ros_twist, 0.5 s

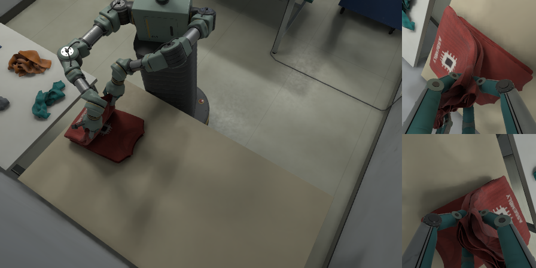R 630 -287 199, 15 -36 -92, -96 -28 -5, 6, tips 0 -12 144, 9 8 145, -10 2 143. L 441 -229 199, 23 -37 -90, -67 61 -42, 6, tips 0 10 144, 13 -4 146, -7 -5 144. Base. Camera 1220 298 1506, -44 -3 -90, -11 99 2

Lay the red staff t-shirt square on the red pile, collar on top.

right_twist: {linear: {x: 0.013, y: 0.045, z: -0.049}, angular: {x: -0.08, y: 0.05, z: -0.01}}
right_gripper: {position: 0.000}
right_thumb: {thumb_x: 0.000, thumb_y: 0.000, thumb_z: 0.000}
right_index: {index_x: 0.000, index_y: 0.000, index_z: 0.000}
right_middle: {middle_x: 0.000, middle_y: 0.000, middle_z: 0.000}
left_twist: {linear: {x: 0.015, y: 0.046, z: -0.049}, angular: {x: -0.11, y: 0.06, z: 0.00}}
left_gripper: {position: 0.000}
left_thumb: {thumb_x: 0.000, thumb_y: 0.000, thumb_z: 0.000}
left_index: {index_x: 0.000, index_y: 0.000, index_z: 0.000}
left_middle: {middle_x: 0.000, middle_y: 0.000, middle_z: 0.000}
cmd_vel: {linear: {x: 0.000, y: 0.000}, angular: {z: 0.000}}
